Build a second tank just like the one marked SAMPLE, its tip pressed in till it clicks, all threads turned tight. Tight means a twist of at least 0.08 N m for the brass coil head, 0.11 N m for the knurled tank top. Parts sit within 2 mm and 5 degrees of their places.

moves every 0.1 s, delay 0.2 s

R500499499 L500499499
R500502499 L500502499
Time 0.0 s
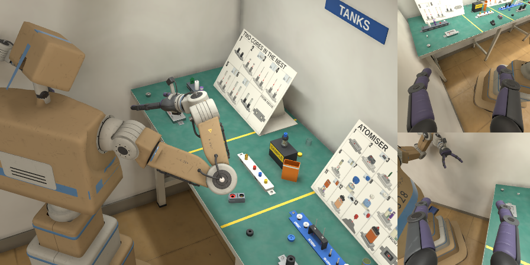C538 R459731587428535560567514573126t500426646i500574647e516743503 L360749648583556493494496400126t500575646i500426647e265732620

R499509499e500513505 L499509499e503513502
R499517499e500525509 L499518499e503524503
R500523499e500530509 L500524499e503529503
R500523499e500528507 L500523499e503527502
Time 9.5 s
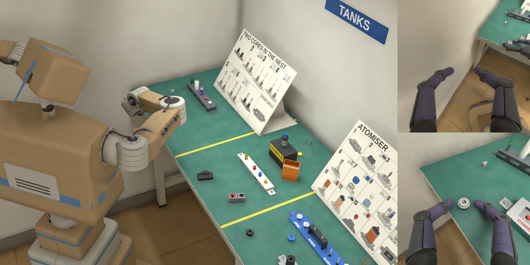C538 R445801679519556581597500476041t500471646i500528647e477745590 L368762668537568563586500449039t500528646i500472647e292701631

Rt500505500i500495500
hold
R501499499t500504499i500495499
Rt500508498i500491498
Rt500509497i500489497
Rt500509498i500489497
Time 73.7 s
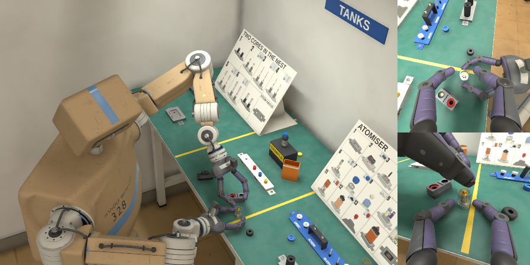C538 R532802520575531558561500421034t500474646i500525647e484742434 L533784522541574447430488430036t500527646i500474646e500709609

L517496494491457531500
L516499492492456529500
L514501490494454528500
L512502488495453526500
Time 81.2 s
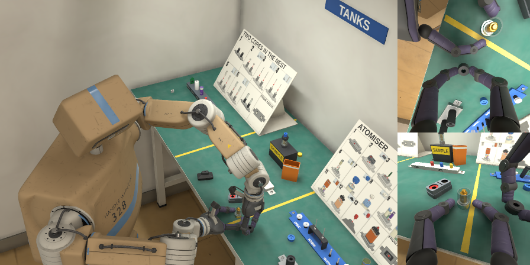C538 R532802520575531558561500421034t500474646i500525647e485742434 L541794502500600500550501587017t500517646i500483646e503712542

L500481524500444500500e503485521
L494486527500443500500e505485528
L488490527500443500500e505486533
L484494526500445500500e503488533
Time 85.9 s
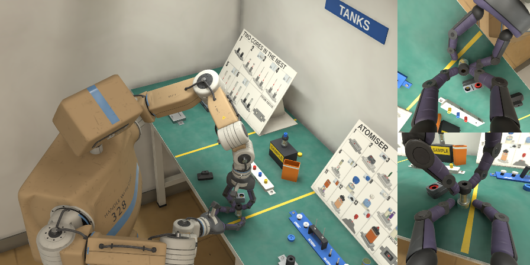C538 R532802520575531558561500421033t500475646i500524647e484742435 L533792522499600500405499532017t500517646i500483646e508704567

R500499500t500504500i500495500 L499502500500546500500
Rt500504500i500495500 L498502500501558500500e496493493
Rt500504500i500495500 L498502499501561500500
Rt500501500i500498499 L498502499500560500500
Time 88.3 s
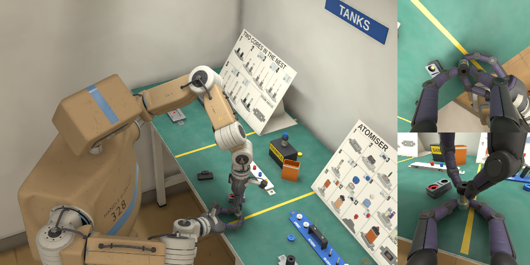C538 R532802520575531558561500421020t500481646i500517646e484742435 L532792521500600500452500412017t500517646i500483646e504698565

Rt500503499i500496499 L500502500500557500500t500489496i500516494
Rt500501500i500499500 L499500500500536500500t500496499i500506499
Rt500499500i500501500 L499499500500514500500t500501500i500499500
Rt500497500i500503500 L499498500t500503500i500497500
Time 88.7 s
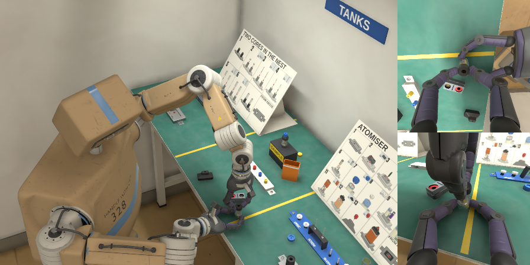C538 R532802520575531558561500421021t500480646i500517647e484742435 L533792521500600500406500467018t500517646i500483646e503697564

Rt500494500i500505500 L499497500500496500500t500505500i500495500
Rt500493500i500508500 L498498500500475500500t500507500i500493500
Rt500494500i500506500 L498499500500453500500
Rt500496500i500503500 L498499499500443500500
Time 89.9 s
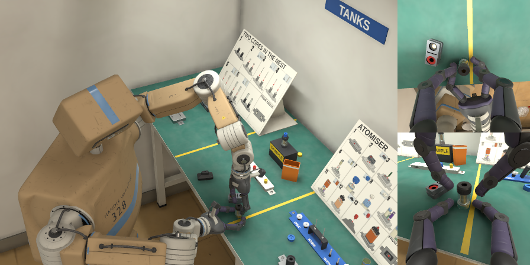C538 R532802520575531558561500421036t500472645i500525647e484742435 L533792521500600500558500419035t500526646i500474646e508705567

L498499499500440500500e500501497
L499498499500438500500
Rt500503500 L499498499500439500500e500501497
L499499500500439500500e500501496
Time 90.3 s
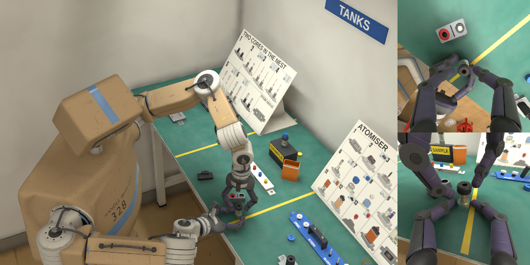C538 R532802520575531558561500421030t500474645i500521646e484742435 L533792521500600500600500494035t500526646i500474646e508705567

Ri500501500 L499499500500439500500e499499496
Ri500502500 L499499500500438500500e500501497
Rt500499500 L499498500500439500500e501502497
L499499500500439500500e500501497
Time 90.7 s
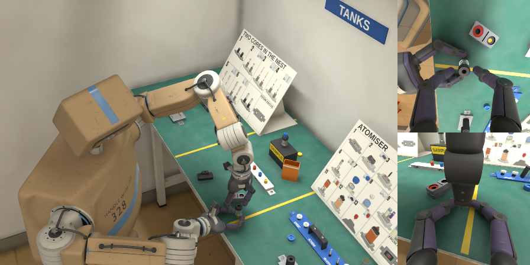C538 R532802520575531558561500421028t500477645i500521646e484742435 L533792521500600500567500574035t500526646i500474646e508705567

Rt500498501i500503501 L499499500500439500500
L498499500500439500500e500501498
L499499501500439500500e500500498
Rt500499500 L499498501500439500500e500500498
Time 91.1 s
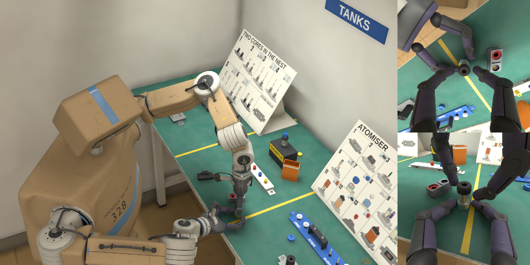C538 R532802520575531558561500421031t500475646i500523646e485742435 L533792521500600500497500600035t500526646i500474646e508705567

L498499500500440500500
Rt500499500 L498499500500439500500e501502500
L499499500500443499500
Ri500501500 L499498500500463499500
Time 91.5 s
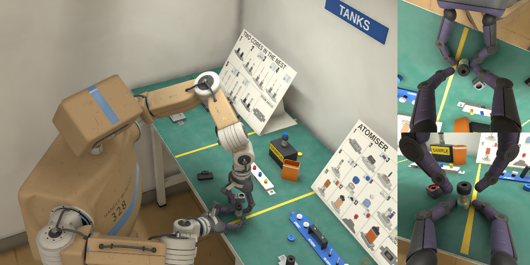C538 R532802520575531558561500421033t500475646i500524647e484742435 L533792521499600500414499552035t500526646i500474646e508706567

L499499500500485500500
hold
hold
L499498500t500495500i500504500
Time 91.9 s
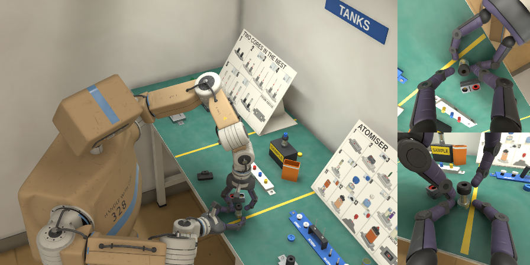C538 R532802520575531558561500421034t500475646i500525647e484742435 L533792521500600500402499521035t500526646i500474646e509707567

R500498500t500505500i500495500
Lt500495500i500504501
Rt500505500i500495500 Lt500495500i500504500
Rt500505500i500495500 Lt500495500i500504500
Rt500505500i500495500 Lt500495500i500505500
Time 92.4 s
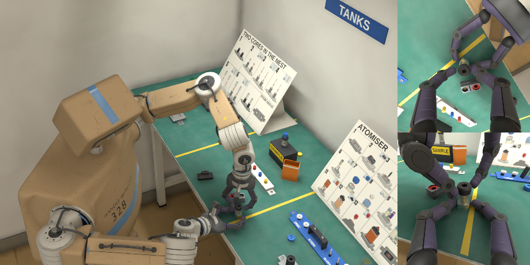C538 R532802520575531558561500421026t500479646i500521647e484742435 L533792521499600500402499521026t500521646i500478647e509707567

Rt500501500i500495500 Lt500501500
Rt500503499i500496499 Lt500497499i500505499
Rt500504498i500494497 Lt500490496i500513495
Rt500507498i500493497 Lt500484493i500519491
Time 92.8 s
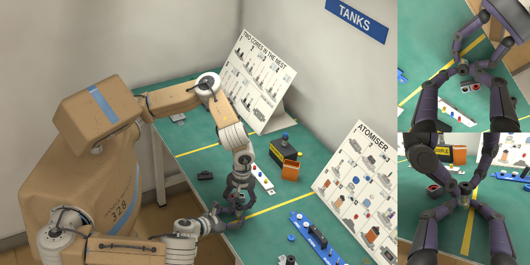C538 R532802520575531558561500421021t500481647i500518647e484742435 L533792521499600500402499521021t500518646i500481647e509707567

R499499500t500506498 Lt500484494i500521491
L499499500i500521491
L499500500t500485494
L499502500500504500500
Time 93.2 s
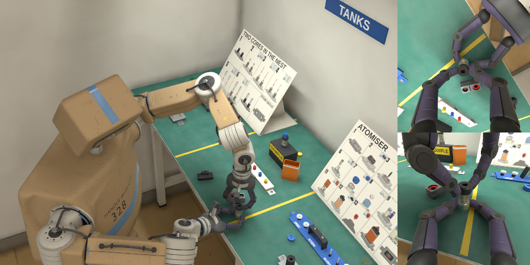C538 R532802520575531558561500421020t500482646i500518646e484742435 L533792521499600500402499521017t500516646i500482646e509707567

L499502500500524500500
L499503500500547500500e497494496
L499503500500559500500
L499502500500561500500
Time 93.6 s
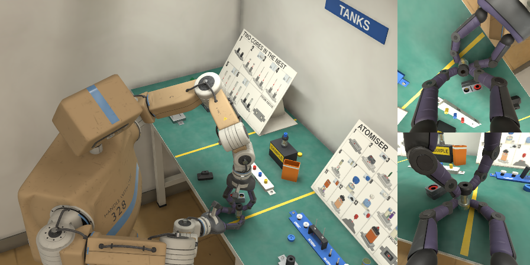C538 R532802520575531558561500421020t500482646i500518646e484742435 L533792521499600500410499543017t500516646i500483646e508705567

L499502499500562500500e495491494
L498502499500563500500
L498502500500561500500
L498502500500562500500
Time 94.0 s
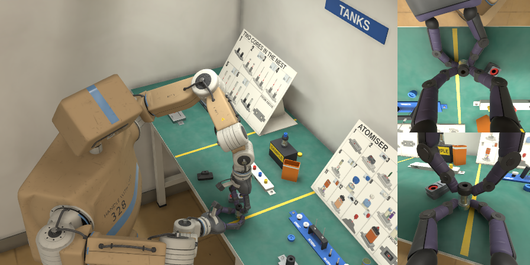C538 R532802520575531558561500421020t500482646i500518646e484742435 L533793521500600500475500597017t500516646i500483646e506701565

L498502500500563500500e500502498
L498502500500561500500
L498502501500561500500e502503499
L498502501501561500500e503505499
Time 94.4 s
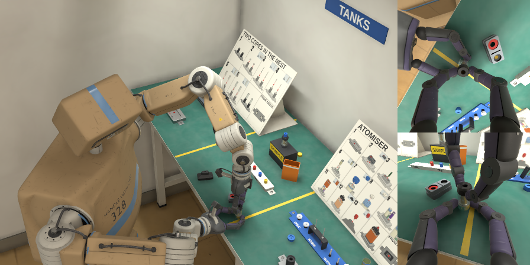C538 R532802520575531558561500421020t500482646i500518646e484742435 L533793521500600500551500586017t500516646i500483646e505699564

L498502501501561500500
L498502501501562500500e501503499
L498502501500561500500
L498502502500562500500e502503500
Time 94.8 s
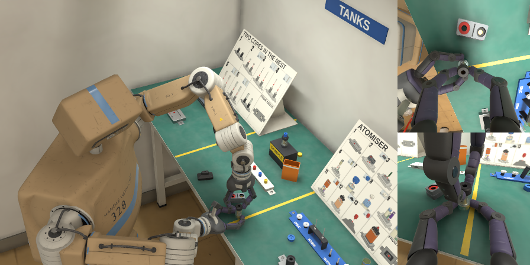C538 R532802520575531558561500421020t500482646i500518646e484742435 L533793521500600500600500506017t500516645i500483646e505699564

L498502502500561500500e503505500
L499502502500562500500
L499502502501562499500e501503498
L499502502501561499500e503505499
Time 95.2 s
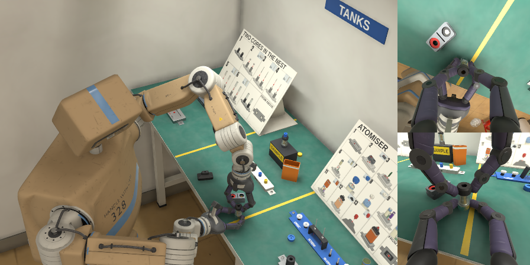C538 R532802520575531558561500421020t500482646i500518646e484742435 L533793521500600499576500435017t500516646i500483646e505699565

L499503501500561500500e503506499
L499503501500561500500e501503498
L499502501501562500500e501503498
L500502501501562500500
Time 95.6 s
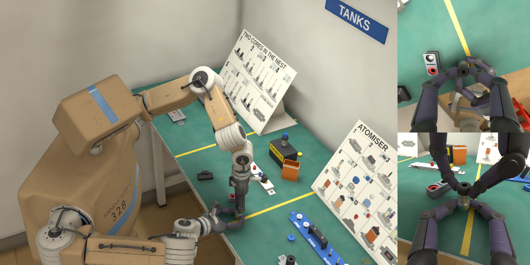C538 R532802520575531558561500421020t500482646i500518646e484742435 L533793521500600499487499401017t500516646i500483645e505699565

L500502501500562500500
Rt500504499i500495499 L500502501500558500500t500488496i500515495
Rt500501500i500498500 L500501501500538500500t500496499i500505499
Rt500499500i500501500 L500499501500515500500t500501500i500499500
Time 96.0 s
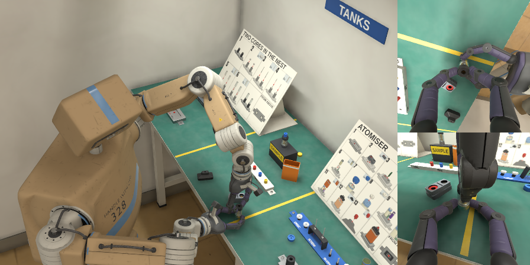C538 R532802520575531558561500421020t500482646i500518646e484742435 L533793521499600500415499447017t500517646i500483645e503697563

Rt500497500i500503500 L499498500t500503500i500497500
Rt500495500i500505500 L499498500500496499500t500504500i500495500
Rt500493500i500507500 L499497500500475499500t500507500i500492501
Rt500493500 L498498500500453500500t500506500i500495501
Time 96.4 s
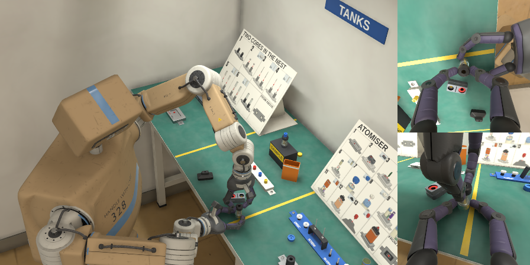C538 R532802520575531558561500421023t500480646i500519647e484742435 L533793521499600500405499468021t500519646i500481646e503696563

Rt500495499i500503500 L498499500500442500500
Rt500499500 L498499500500439500500t500501500
Rt500501500 L499498500500438500500
Rt500499500i500499500 L498499500500440500500
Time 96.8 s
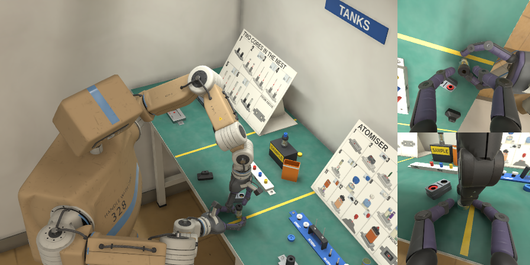C538 R532802520575531558561500421036t500473646i500525647e484742435 L533792521500600500436500423034t500526646i500475647e505699565

Rt500503499i500494498 L498499500500440500500
L498499500500440500500
Ri500496499 L499499500500439500500e504508499
Rt500500501i500504501 L499499500500440500500e501503497
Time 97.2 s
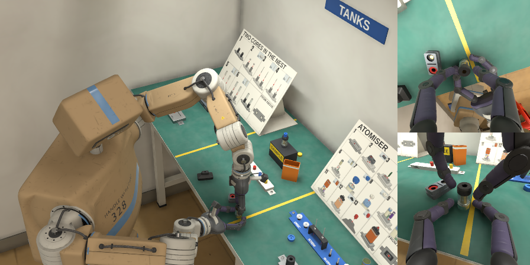C538 R532802520575531558561500421034t500473646i500524646e484742435 L533792521500600499520499402035t500526646i500475647e507703567

L498498499500440500500e500500496
L498498499500440500500
Rt500499500 L499498499500439500500e500501496
L499500500500439500500e499500496
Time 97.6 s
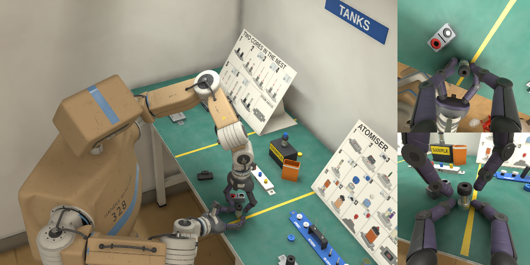C538 R532802520575531558561500421032t500475646i500523646e484742435 L533792521500600500589500454035t500526646i500475647e508705568

L498499500500439500500e500501496
L498499500500439500500e500500497
L499499500500439500500
L499498499500439500500e500501497
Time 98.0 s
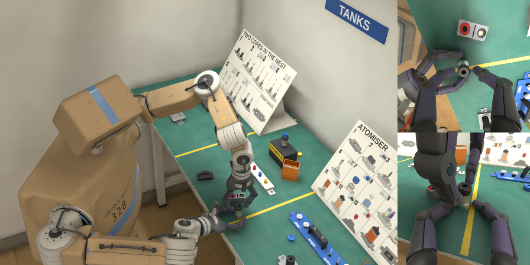C538 R532802520575531558561500421034t500474646i500525646e484742435 L533792521500600500587500549035t500526646i500475647e508705567

L499499500500439500500e500501497
L499498500500439500500e499499497
L499499500499439500500e500500498
L499498500499439500500
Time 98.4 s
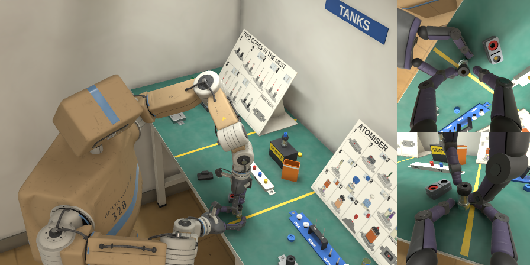C538 R532802520575531558561500421034t500474646i500525646e484742435 L533792521500600501517499599035t500526646i500475647e508705567

L499499500500440500500e501502498
L499499500500440500500
L499498500500439500500e502505499
L499499500500443500500
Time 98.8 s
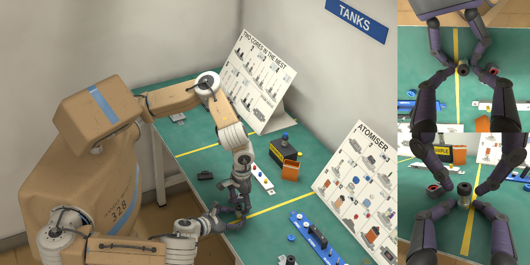C538 R532802520575531558561500421034t500474646i500525646e484742435 L533792521500600500443500582035t500526646i500475647e508706567

L498499500500464500500e501503498
hold
hold
hold
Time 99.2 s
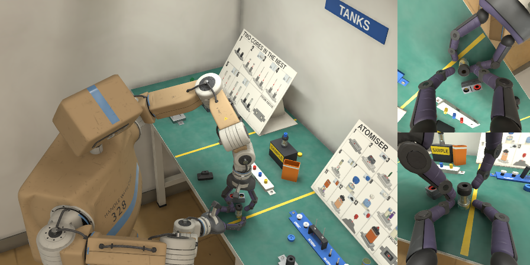C538 R532802520575531558561500421034t500474646i500525646e484742435 L533792521499600500402499522035t500526646i500475647e509707567

R499499499 L499499500t500495500i500505500
Rt500505500i500496500
Lt500495500i500505500
Rt500505500i500496500 L499498499t500495500i500505500
